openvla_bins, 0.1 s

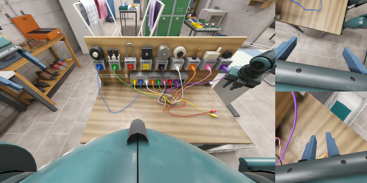R 514 -27 517, 23 40 89, 78 47 -41, 23. L -402 -61 344, 44 59 68, 0 75 -66, 110. Base. Head 0 49. Camera 543, 0 -66 -75

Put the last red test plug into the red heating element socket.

125 136 128 129 138 137 53 128 128 128 128 128 128 255 128 128 128 128 128
